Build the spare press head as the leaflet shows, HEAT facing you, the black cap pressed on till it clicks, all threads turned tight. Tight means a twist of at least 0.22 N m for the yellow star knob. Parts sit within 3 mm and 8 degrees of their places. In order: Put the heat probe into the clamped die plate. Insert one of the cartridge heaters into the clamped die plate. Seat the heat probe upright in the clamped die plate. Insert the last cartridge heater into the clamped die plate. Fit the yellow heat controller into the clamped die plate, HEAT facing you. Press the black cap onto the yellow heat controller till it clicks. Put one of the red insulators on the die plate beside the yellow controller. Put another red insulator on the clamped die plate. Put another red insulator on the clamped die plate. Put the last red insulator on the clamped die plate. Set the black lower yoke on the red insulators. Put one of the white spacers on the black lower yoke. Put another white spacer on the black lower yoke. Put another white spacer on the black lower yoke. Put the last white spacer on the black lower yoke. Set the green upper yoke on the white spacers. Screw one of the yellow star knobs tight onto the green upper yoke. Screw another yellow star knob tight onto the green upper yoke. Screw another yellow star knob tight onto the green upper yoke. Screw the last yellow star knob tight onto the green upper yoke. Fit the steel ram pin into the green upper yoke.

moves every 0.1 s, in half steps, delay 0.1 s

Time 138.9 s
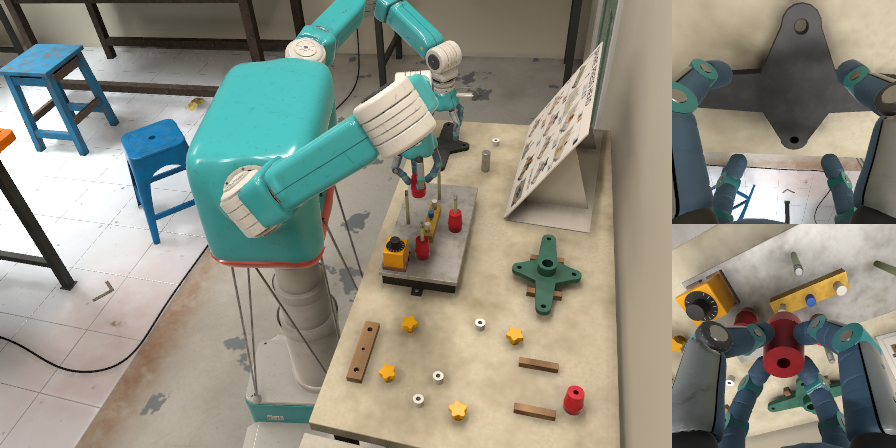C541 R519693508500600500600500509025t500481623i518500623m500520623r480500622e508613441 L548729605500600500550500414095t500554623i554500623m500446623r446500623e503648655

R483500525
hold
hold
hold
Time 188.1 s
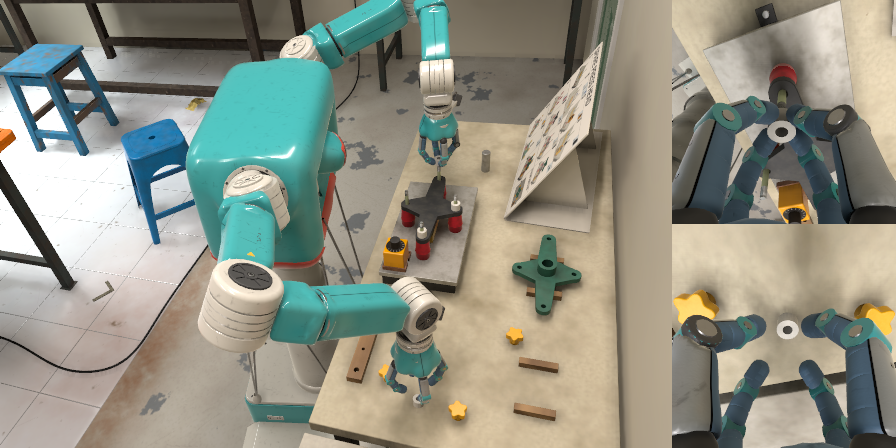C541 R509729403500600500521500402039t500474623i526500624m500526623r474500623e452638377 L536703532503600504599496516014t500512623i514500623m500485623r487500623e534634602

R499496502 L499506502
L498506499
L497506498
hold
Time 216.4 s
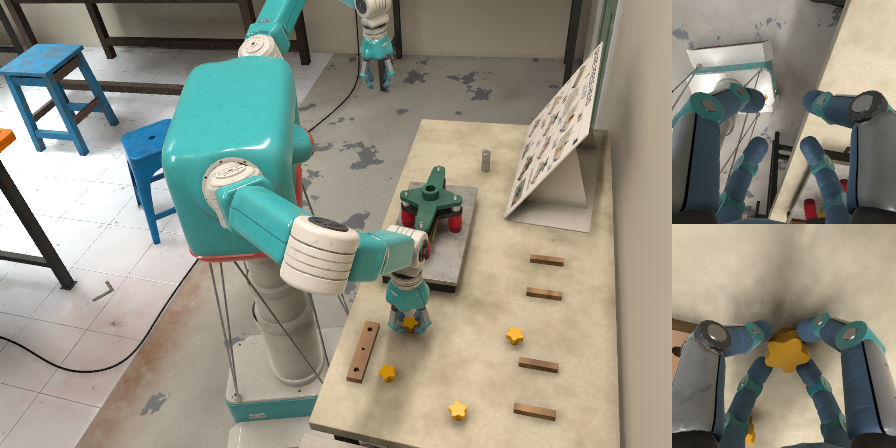C541 R509738445500600500567500426029t500480623i521500623m500522623r478500624e477639397 L507690611500600500577500564041t500527623i527500623m500473623r473500624e460633667

Rm500496500r500500499
Rt500503499i496500499m500499500r504500499
R498498499t500508498i491500497m500495498r509500498
Rt500509497i489500496m500493496r511500496
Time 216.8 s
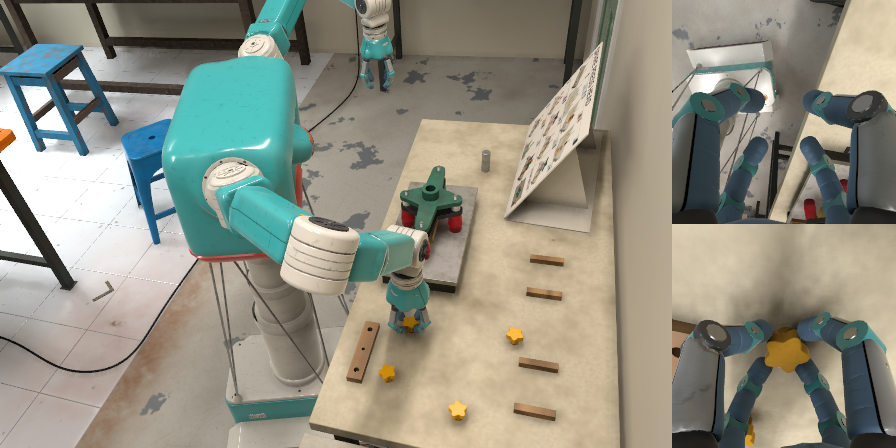C541 R509738445500600500567500426027t500480623i522500623m500520623r478500623e478639397 L507690611500600500577500564041t500527623i527500623m500473623r473500624e460633667

Rt500507497m500492496
Rr511500495
R500494500t500507497m500492497
R499482502
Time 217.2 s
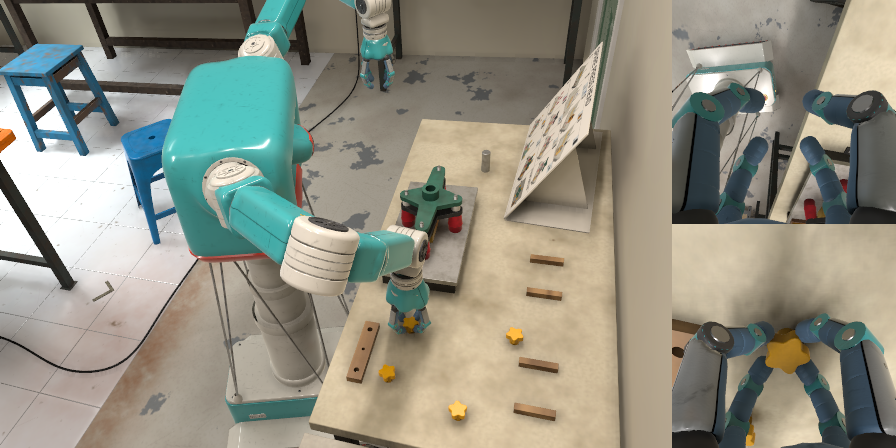C541 R509738445500600500567500426025t500481623i521500623m500520622r479500623e477639397 L507690611500600500577500564041t500527623i527500623m500473623r473500624e460633667

R499462504
R503430515501498498500i490501496
R507404530500496500500m500491497r512501496e484460505
R515394557500496500500t500508497i489501496e506452525
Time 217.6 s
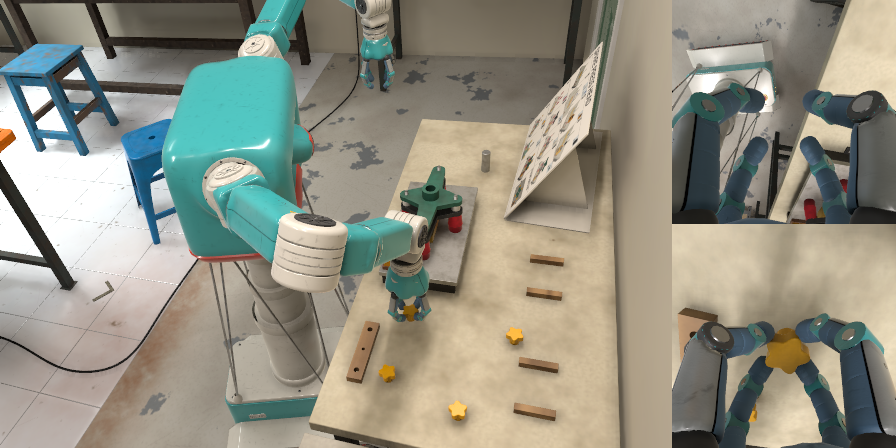C541 R510727447500600501568500426025t500481623i521500623m500520622r479500623e474636396 L507690611500600500577500564041t500527623i527500623m500473623r473500624e460633667

R521400579500496500500i489501495m500491496r512501495e530452543
R524410594500496500500i489501495r513501494e546452558
R525420602500496500500t500508496i489501495r513501494
R526428605500496500500i489501495r513501494
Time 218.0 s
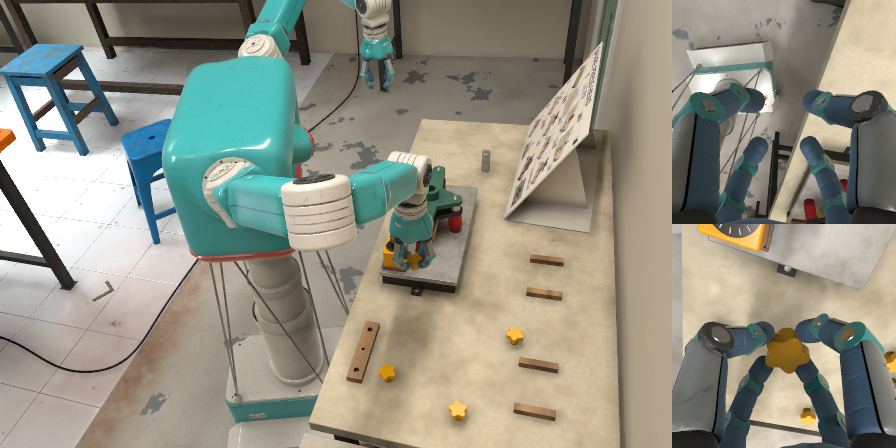C541 R515707464501600500570500428025t500481623i520500623m500519622r479500623e479626404 L507690611500600500577500564041t500527623i527500623m500473623r473500624e460633667

R525440599500496500500t500509496i489501495m500491496r513501494
R519460580500496500500i488501495r513501494
R512484554i488501495m500490496r514501494
R505494526i488501495r514501494
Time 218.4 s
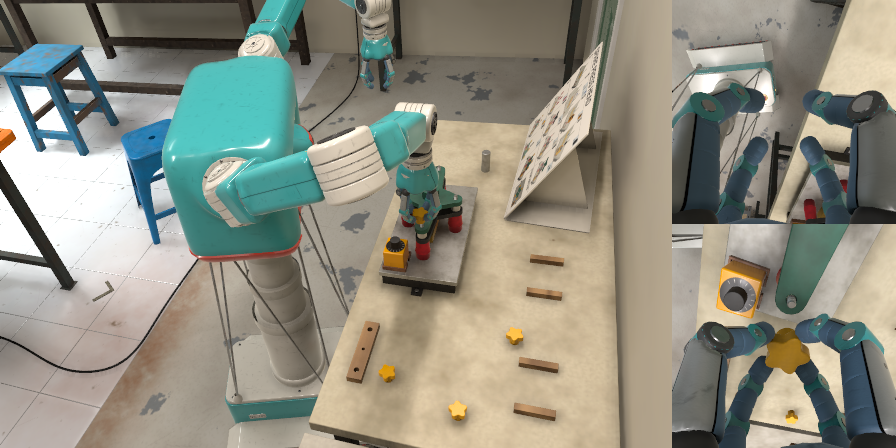C541 R519696484500600500572500430025t500482623i520500623m500519622r479500623e490619420 L507690612500600500577500564041t500527623i527500623m500473623r473500624e460633667

Ri488501495r514501494
R500498500i488502495r514502494
Ri488502495r514502494
Ri488502495r514502494
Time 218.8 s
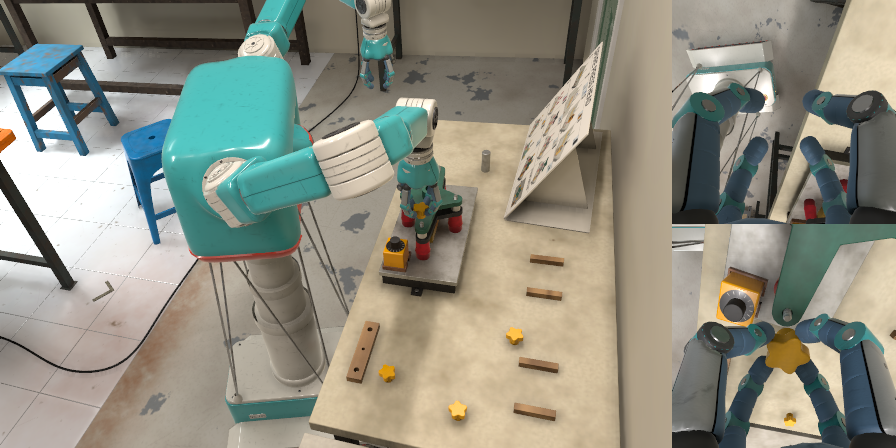C541 R520696486500600500572500430025t500482623i520500623m500519622r480500623e492619423 L507690611500600500577500564041t500527623i527500623m500473623r473500624e460633667

Ri488502495r514502494
R500500500i488502495r514502494
R500506503i488502495r514502494
R499512504499500502500i488502495r514502493e507500510
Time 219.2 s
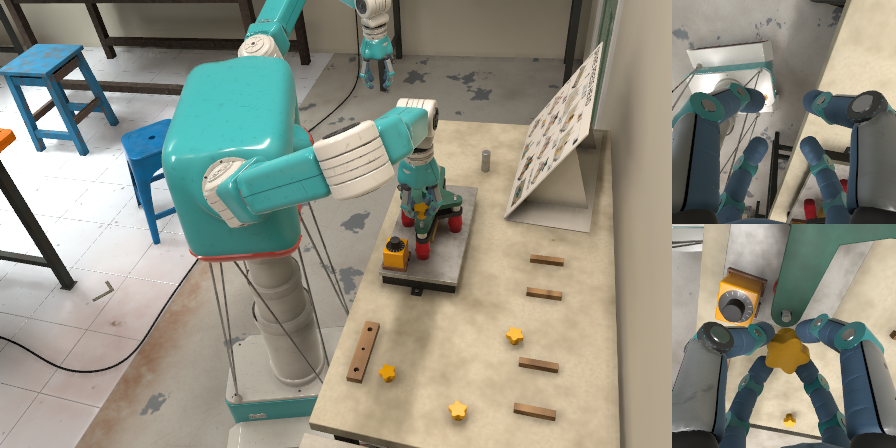C541 R520697486500600500572500430025t500482623i520500623m500519622r480500623e492619423 L507690611500600500577500564041t500527623i527500623m500473623r473500624e460633667

R498512506i488502495r514502493
R498510506500498503500i488502495r514502493
R499508504i488502495r514502494
R499508502499500502500i488502495r514502494
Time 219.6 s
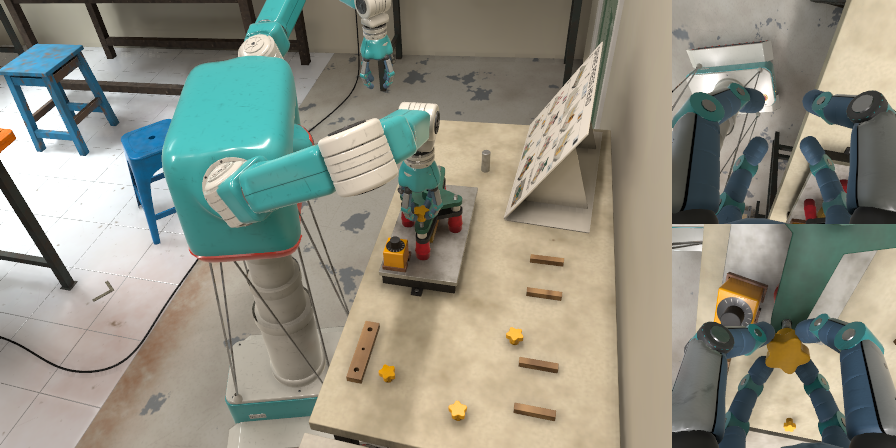C541 R520700487498600500572501431025t500482623i520500623m500519622r480500623e494619424 L507690611500600500577500564041t500527623i527500623m500473623r473500624e460633667

R497508500i489502495r514502494
R497510500i489502495r514502494
R498512499i489502495m499490496r514502494
R498508499i489502495m499490496r514502494
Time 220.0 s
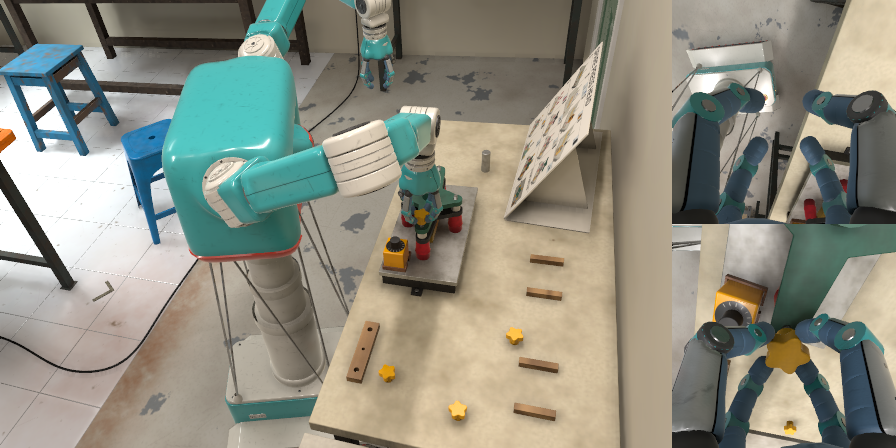C541 R520702487498600499572501431025t500482623i520500623m500519622r480500623e495621425 L507690611500600500577500564041t500527623i527500623m500473623r473500624e460633667

Ri489503496m499490496r514502494
Ri488503496m499490496r514502494
R498498499i489503496m499490496r514503494
Ri488503495m499490496r514503494
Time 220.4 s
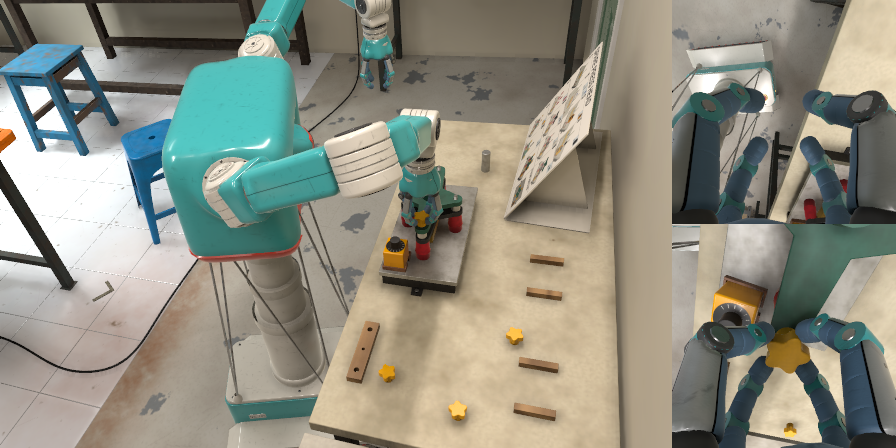C541 R520703487498600499572501431025t500481623i520500623m500519623r480500623e495621425 L507690611500600500577500564041t500527623i527500623m500473623r473500624e460633667

R500498500500512500500i488503495m499490496r514503494
R500500500500534500500i488503495m499490496r514503494
R500502500500564500500i489503495m499490496r514503494e497488508
R500502500500594500500i489503495m499490496r514503493
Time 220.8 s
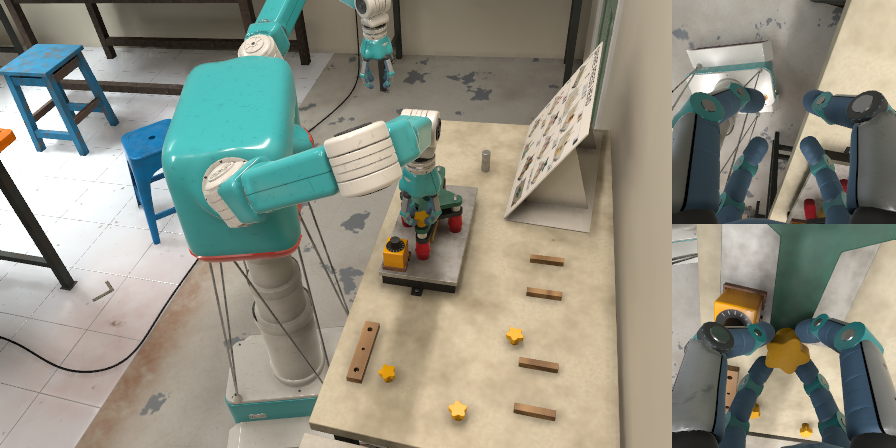C541 R520703487498600500559501420024t500482623i520500623m500519622r479500623e495621425 L506690611500600500577500564041t500527623i527500623m500473623r473500624e460633667

R502500501500614500500i489503495m499490496r514503493
R502500501500620500500i489503496m499492497r514503494e492476517
R500498500500596500500i489503496m499491497r514503494
R500494500500548500500i489503496m499491497r514503494
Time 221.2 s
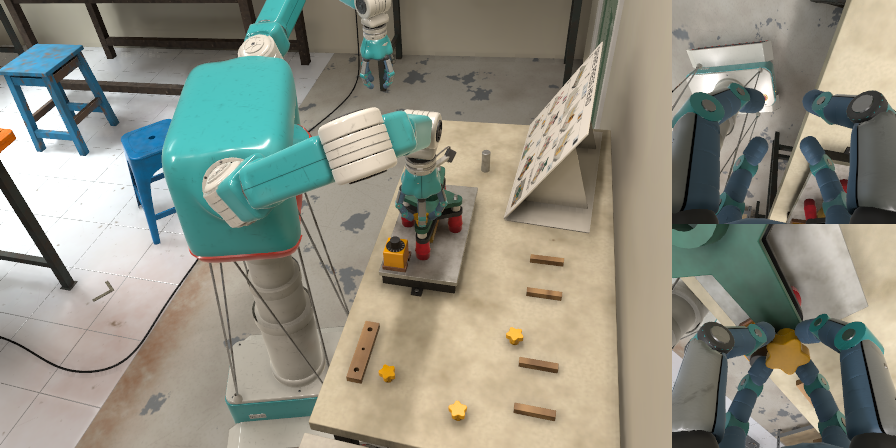C541 R521703487499600502484501401024t500482623i520500623m500519623r479500623e494617428 L506690611500600500577500564041t500527623i527500623m500473623r473500624e460633667

R500494500500514500500i489503496m499490496r515503494
Ri489503495m499489495r515503493
R499494502i489503495m499489495r515503493
Ri489503495m499489495r515503493
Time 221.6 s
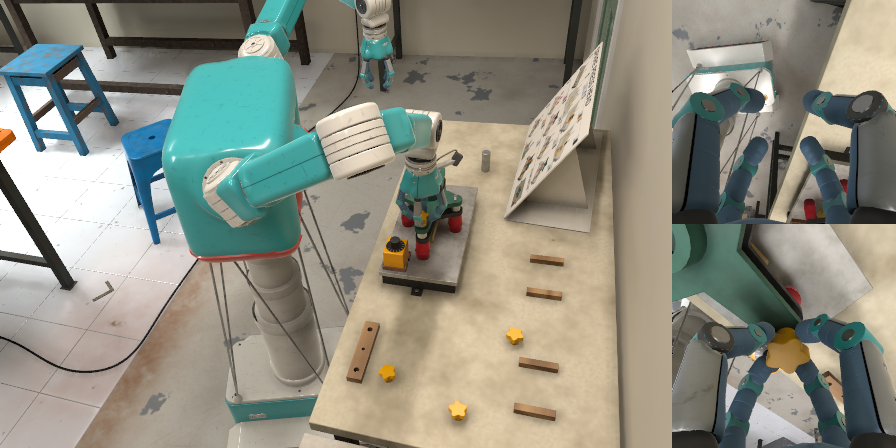C541 R521703487499600502472501404024t500482623i520500623m500519623r479500623e493615429 L507690611500600500577500564041t500527623i527500623m500473623r473500624e460633667

Ri489503496m499490496r515503494
R492496501t500504498i494502498m500495498r508502497
R479498504t500499500i499500500m500499500r501500500
R472500497t500499500i501500500m500501500r498500500
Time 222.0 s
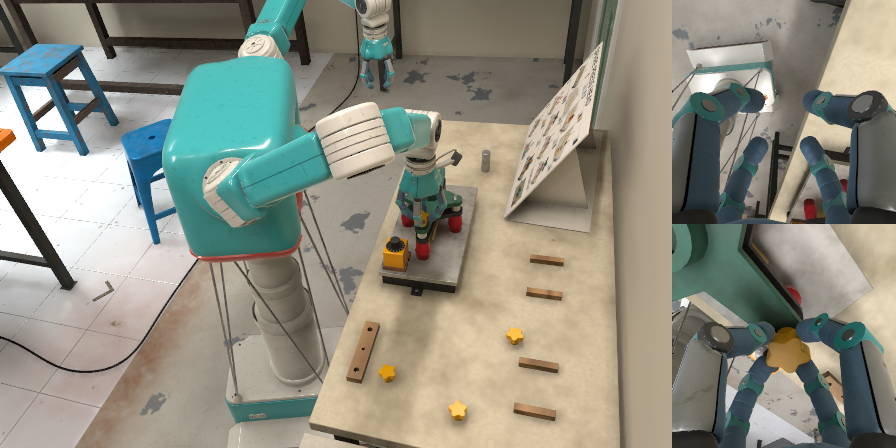C541 R521703487499600502472502404025t500481623i521500624m500520623r480500623e493615429 L507690611500600500577500564041t500527623i527500623m500473623r473500624e460633667

R469500484t500498500i501500499m500503500r496500500
R492500474t500497499i498500498
R531500473t500497500i496500498
R548500494i496500498
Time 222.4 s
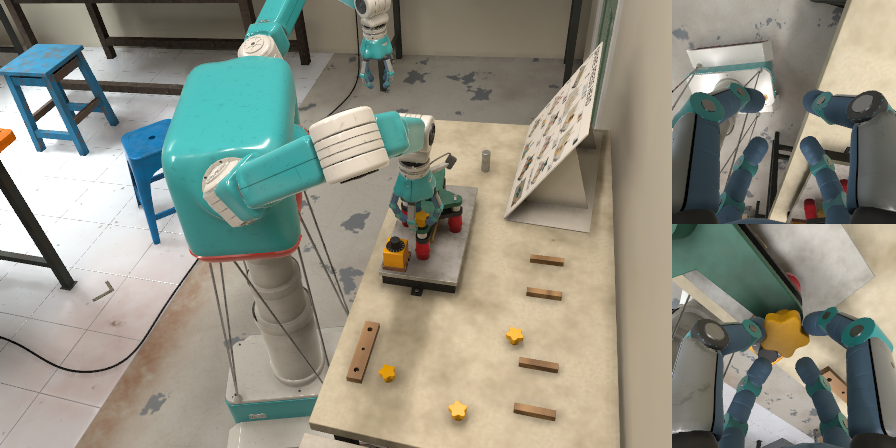C541 R518703485499600502472502404034t500475624i526500624m500522623r477500623e491615426 L506690612500600499577500564041t500527623i527500623m500473623r473500624e460633667

R542502527t500505499
R508500546t500505499i498500500e522494547
R468498541t500502499i499500500r507500498
R451498508r507500498
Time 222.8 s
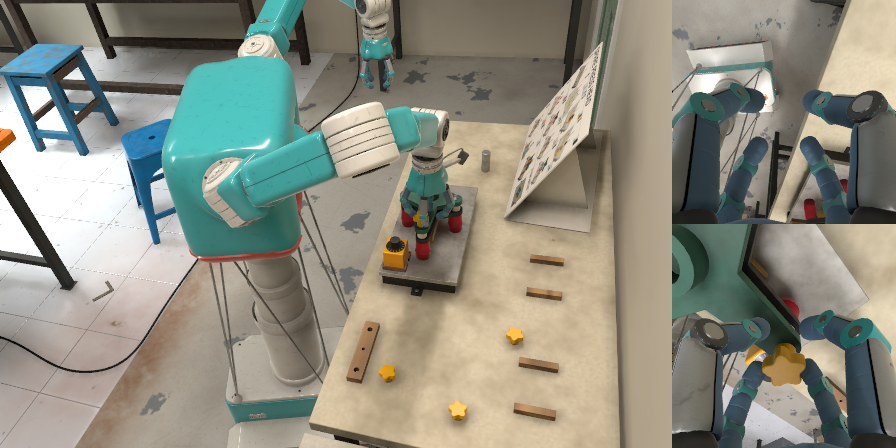C541 R522704490499600501472501404040t500478623i524500623m500531625r474500623e495615431 L507690612500600500577500564041t500527623i527500623m500473623r473500624e460633667

R455498470t500499500m500491498r503500500
R488498453m500491497r501500500
R527500458m500496499
R546500490i494500499m500499500r499500500
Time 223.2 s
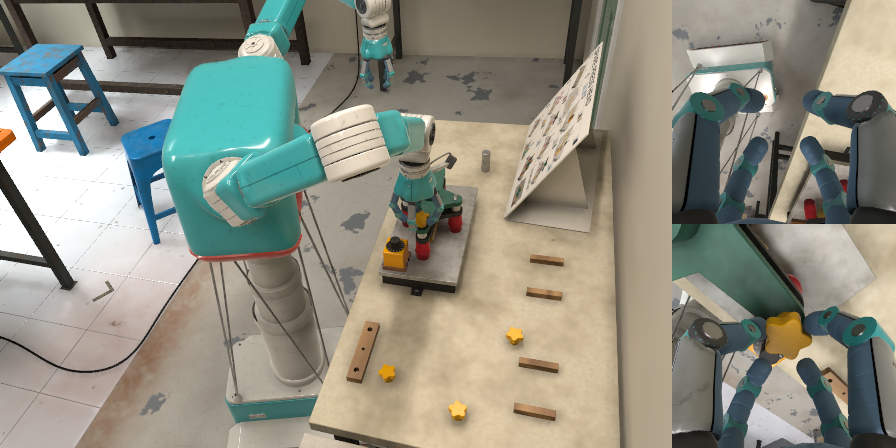C541 R518703485499600502472502404035t500474624i526500623m500522623r477500623e491615426 L506690611500600500577500564041t500527623i527500623m500473623r473500624e460633667

R539500528t500506498i498500499m500501500
R508500546i499500500m500501500
R471498541t500502500m500501500r507500499e506484532
R451498508t500500501r506500499
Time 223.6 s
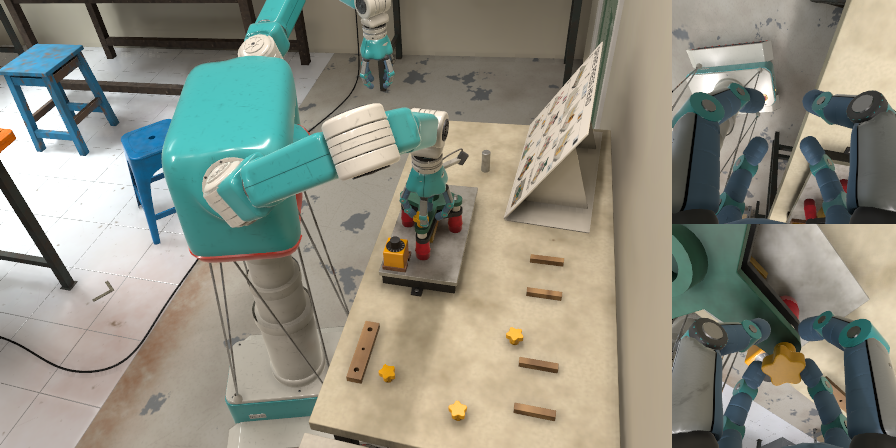C541 R524704489499600502472501404036t500478623i523500623m500527624r473500624e495617430 L507690611500600500577500564041t500527623i527500623m500473623r473500624e460633667

R453498472t500499500m500492498r502500499
R490498454m500492498
R527500458m500497500r499500500
R546500490t500501500i494500498
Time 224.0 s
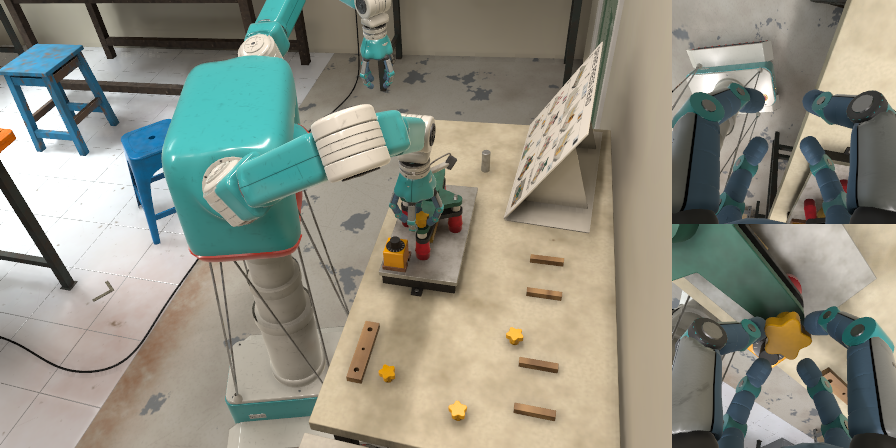C541 R518704485499600502472502404036t500473624i526500624m500523622r477500623e491615426 L506690611500600500577500564041t500527623i527500623m500473623r473500624e460633667

R539500528t500506499
R508498546t500505499i499500500m500501500r501500500
R471498541t500501500r507500499e506484532
R451498508r507500499
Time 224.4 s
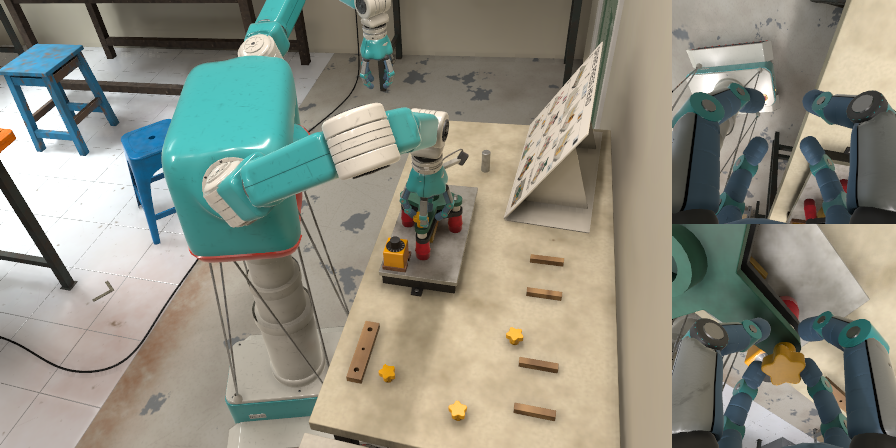C541 R524704489499600502472501404036t500478623i523500623m500527624r473500624e495617430 L507690611500600500577500564041t500527623i527500623m500473623r473500624e460633667

R453498472i501500500m500492498r502500499
R490498454m500492498
R527500458i494500498m500497499r499500500
R546498490i494500499
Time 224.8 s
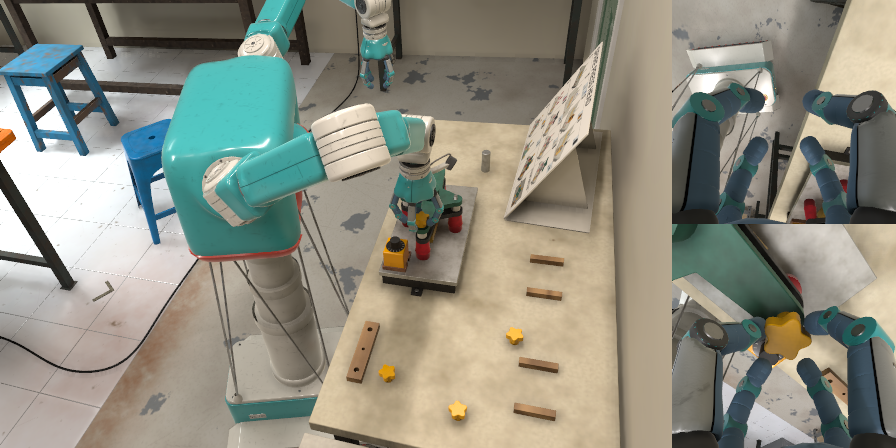C541 R518704485499600502472502404036t500474624i527500624m500523623r477500623e491615427 L506690611500600500577500564041t500527623i527500623m500473623r473500624e460633667

R539500528t500506498m500501500
R508500546t500505498i499500500
R471498541t500501499r507500499
R453498509m500499500r506500499e488482503
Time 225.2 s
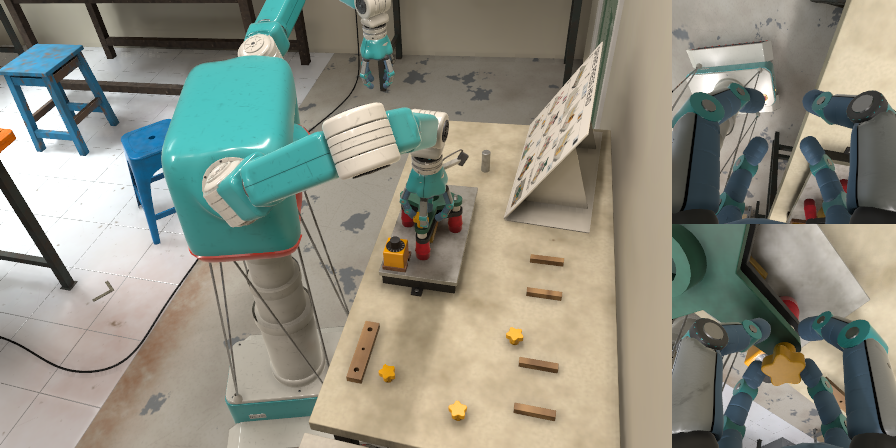C541 R524704489499600501472501404036t500478623i523500623m500527623r473500624e495617430 L507690611500600500577500564041t500527623i527500623m500473623r473500624e460633667

R453498472r502500499e473486472
R490496454m500492499
R527500458m500497499
R546500490i494500498r499500500
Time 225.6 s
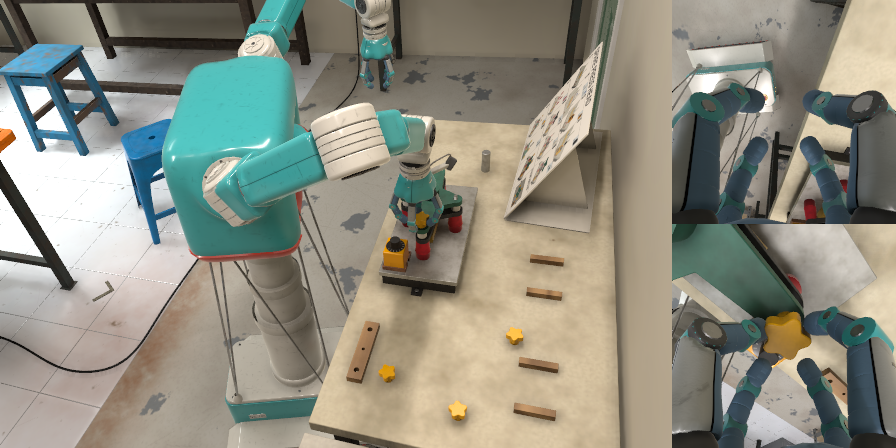C541 R518704485499600502472502404035t500474624i526500624m500523623r477500623e491614427 L506690611500600500577500564041t500527623i527500623m500473623r473500624e460633667

R539500528t500506499i498500499m500501500
R509498547t500505499
R471498541t500502500r507500499
R451498508t500500501r507500499
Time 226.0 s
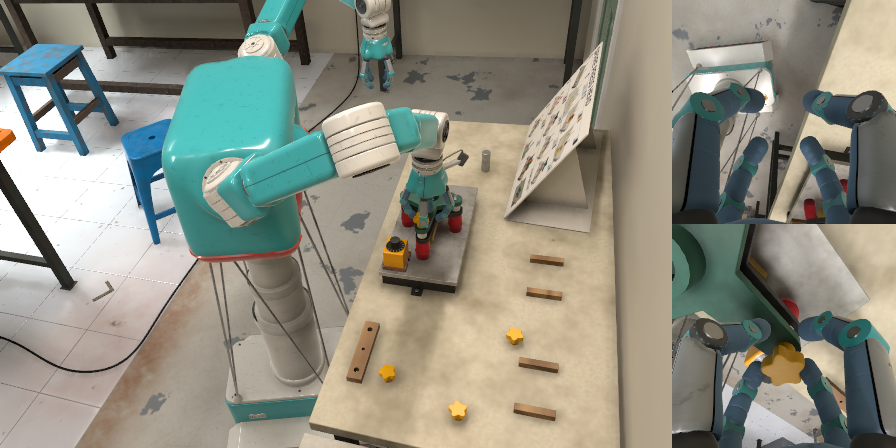C541 R524704489499600501472501404036t500478623i523500623m500527624r473500624e495616431 L507690611500600500577500564041t500527623i527500623m500473623r473500624e460633667

R453498472t500499500m500492498r503500499e475488473
R490496454m500492498r501500500
R527500458i494500499m500497499r499500500
R544498491i494500499
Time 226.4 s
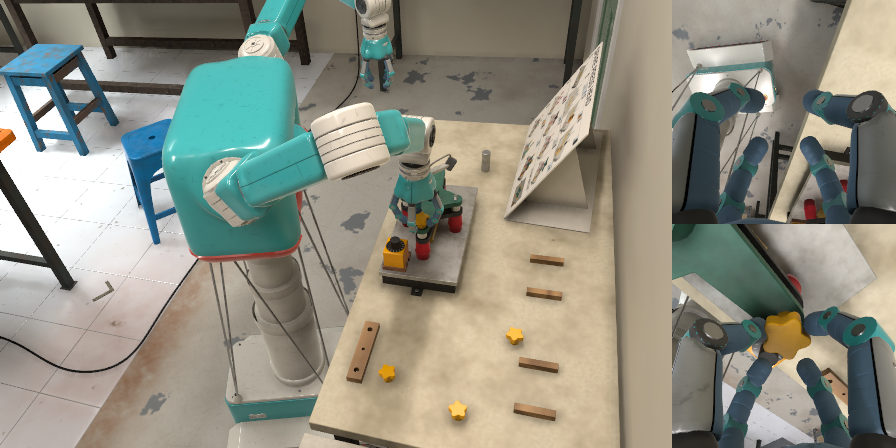C541 R518704484499600502472502404035t500474624i526500623m500522623r477500623e491614427 L506690612500600500577500564041t500527623i527500623m500473623r473500624e460633667

R541500529t500506499i498500500
R509498547t500506499m500501501
R471498541t500502500r506500499
R453498509m500499500r506500499
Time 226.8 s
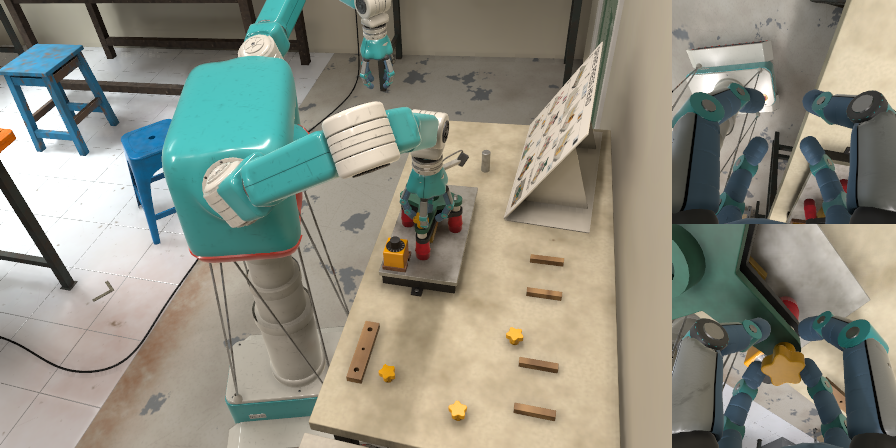C541 R524704489499600501472501404035t500478623i523500623m500527624r473500624e495616431 L507690611500600500577500564041t500527623i527500623m500473623r473500624e460633667

R453498472t500499500r503500500e476488472
R490496454m500492498r501500500
R527500458m500497499
R542500484i494500498m500499500
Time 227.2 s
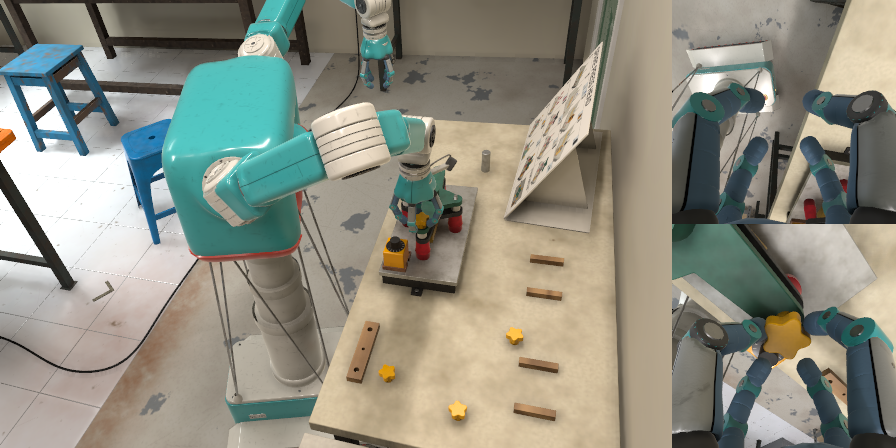C541 R518704484499600502472502404035t500474624i526500624m500523623r477500623e492614427 L506690611500600499577500564041t500527623i527500623m500473623r473500624e460633667

R531500509t500506498i498500499m500501500
R504498521t500506498
R487496520i501500500
R483496515t500501500
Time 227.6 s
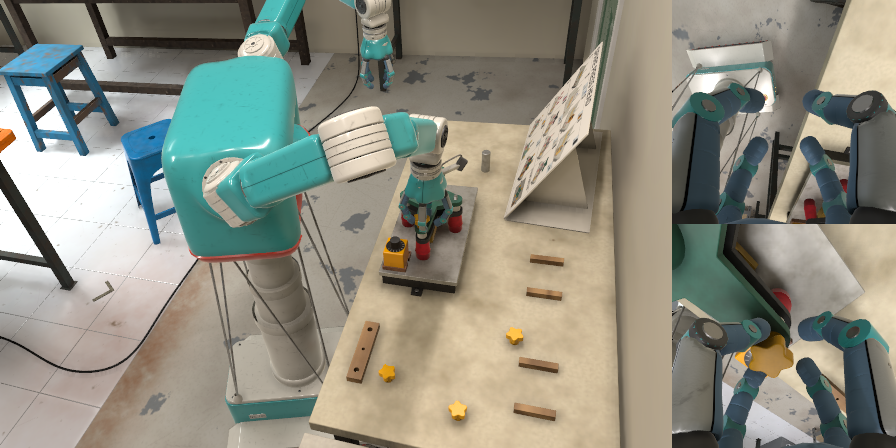C541 R522705486498600502472501404032t500478623i523500623m500523623r474500624e494616428 L506690611500600500577500564041t500527623i527500623m500473623r473500624e460633667

Rt500500501r504500499
R496498499t500499500r501500499
Rt500498500
Rr499500500
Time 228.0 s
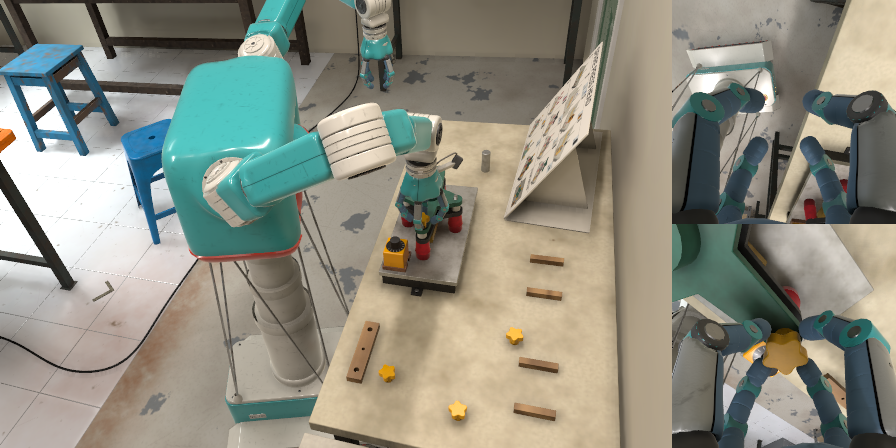C541 R521705487499600502472501404032t500478623i524500623m500523623r477500623e493616429 L507690611500600500577500564041t500527623i527500623m500473623r473500624e460633667

Rt500505500i496500500m500495500r504500500
Rt500505500
Rt500505500i496500500
Rt500499500i501500500m500495500r499500500
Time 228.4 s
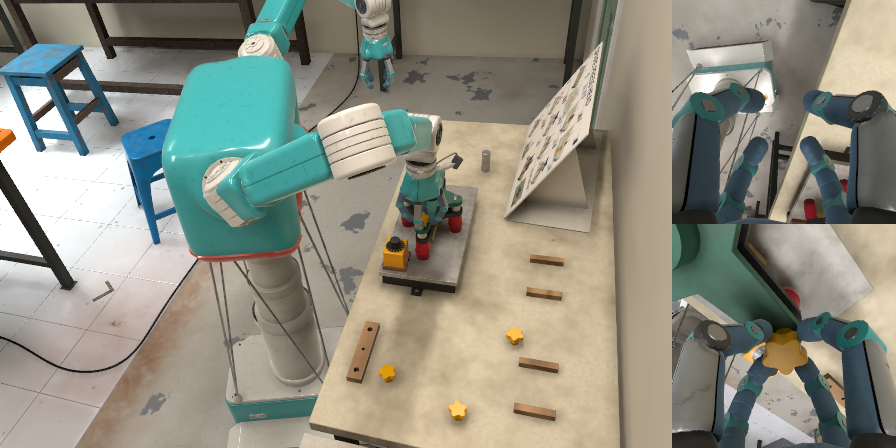C541 R521705487499600502472502404028t500479624i522500623m500520623r478500623e493616429 L507690611500600500577500564041t500527623i527500623m500473623r473500624e460633667

Rt500506497i494500497m500494497r507500497
Rt500514493i482500491m500483491r518500491
Rt500522488i472500484m500474483r528500483
Rt500522487i471500483m500473482r529500482
